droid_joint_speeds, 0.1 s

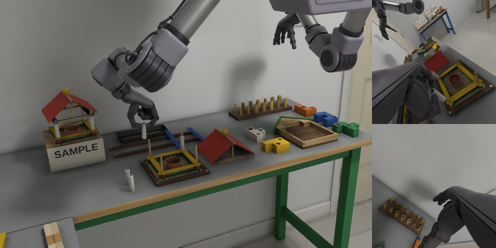R joints 14 -3 116 -3 -94 -1, 511 -259 317, 0 0 -100, 100 0 0, 96, tips 15 -12 123, 26 105 124, 5 106 125, -16 106 122, -40 102 103. L joints -7 45 95 81 -85 -89, 337 414 144, 0 0 -100, 0 100 0, 2, tips 16 -32 108, 22 -55 110, 5 -44 69, -11 -41 62, -27 -38 56. Torso joints 638. Base. Camera -826 727 628, 86 -34 -37, -39 -92 -5

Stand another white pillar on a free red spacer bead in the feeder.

[0.00, -0.01, 0.00, -0.01, 0.00, 0.00, 0.00, 0.000, 0.000, 0.000, 0.000, 0.000, 0.000, 0.000, 0.000, 0.000, 0.000, 0.000, 0.000, 0.000, 0.000, 0.000, 0.10, -0.16, -0.05, -0.15, -0.14, 0.00, 1.00, 0.000, 0.000, 0.000, 0.000, 0.000, 0.000, 0.000, 0.000, 0.000, 0.000, 0.000, 0.000, 0.000, 0.000, 0.000, 0.000, 0.000, 0.000, 0.00]
